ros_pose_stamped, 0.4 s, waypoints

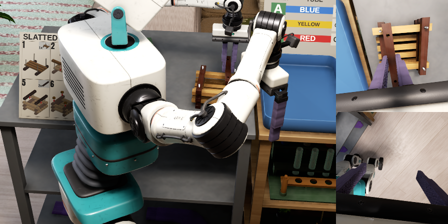R 294 -329 1186, 0 0 -100, 0 -100 0, 128. L 564 221 945, -1 0 -100, -85 52 1, 19. Base. Camera -392 -1202 2033, 36 71 -60, 89 -45 0
right_pose: {position: {x: 0.2937, y: -0.3287, z: 1.1864}, orientation: {x: 1.000, y: -0.001, z: 0.001, w: 0.001}}
right_gripper: {position: 0.1280}
left_pose: {position: {x: 0.5644, y: 0.2213, z: 0.9453}, orientation: {x: 0.490, y: -0.872, z: -0.003, w: 0.006}}
left_gripper: {position: 0.0188}
base: {forward: 0.0000, left: 0.0000, turn_left: 0.000}

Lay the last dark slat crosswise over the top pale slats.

right_pose: {position: {x: 0.2938, y: -0.3285, z: 1.1864}, orientation: {x: 1.000, y: -0.001, z: 0.000, w: 0.000}}
left_pose: {position: {x: 0.5803, y: 0.1989, z: 0.9342}, orientation: {x: 0.460, y: -0.888, z: 0.000, w: 0.002}}
left_gripper: {position: 0.0000}
base: {forward: -0.0003, left: 0.0000, turn_left: 0.000}
